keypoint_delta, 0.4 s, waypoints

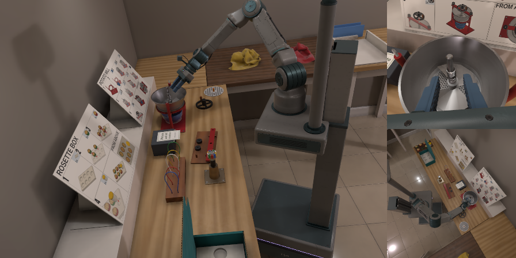R -211 798 1523, -73 61 -29, -37 0 93, 35. Base. Camera 995, -7 58 81, 99 13 0

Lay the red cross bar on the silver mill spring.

R503493497505505500503504499 B500500500
